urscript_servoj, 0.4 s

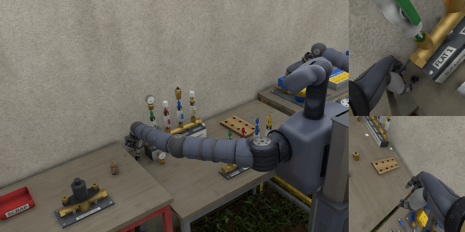R joints 96 81 -76 102 100 -72 -7, 502 -390 254, 0 1 -100, 87 49 0, 23, tips 15 21 124, 15 73 126, 6 43 74, -10 40 66, -22 39 59. L joints 83 38 -97 35 104 -42 -24, 748 430 49, 4 12 -99, -97 25 0, 20, tips 15 -22 124, 15 -71 125, 6 -43 74, -10 -40 66, -22 -39 59. Torso joints 592. Base. Camera -756 1034 1173, 75 -42 -50, -53 -85 -8
servoj([1.6736, 1.4109, -1.3225, 1.7817, 1.7479, -1.2638, -0.1238]) # right
rq_move(195) # right
set_thumb([0.015, 0.021, 0.124]) # right
set_index([0.015, 0.073, 0.126]) # right
set_middle([0.006, 0.043, 0.074]) # right
set_ring([-0.010, 0.040, 0.066]) # right
set_little([-0.022, 0.039, 0.059]) # right
servoj([1.4573, 0.6632, -1.6952, 0.6152, 1.8132, -0.7358, -0.4190]) # left
rq_move(202) # left
set_thumb([0.015, -0.022, 0.124]) # left
set_index([0.015, -0.071, 0.125]) # left
set_middle([0.006, -0.043, 0.074]) # left
set_ring([-0.010, -0.040, 0.066]) # left
set_little([-0.022, -0.039, 0.059]) # left
set_torso([0.592])
set_base([0.000, 0.000, 0.0000])

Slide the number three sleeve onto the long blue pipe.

set_middle([0.006, 0.044, 0.074]) # right
set_little([-0.021, 0.039, 0.059]) # right
servoj([1.3920, 0.6278, -1.6572, 0.5473, 1.8292, -0.7029, -0.4750]) # left
rq_move(218) # left
set_thumb([0.015, -0.027, 0.125]) # left
set_index([0.015, -0.065, 0.125]) # left
set_little([-0.021, -0.039, 0.060]) # left
set_base([0.000, 0.000, 0.0005])
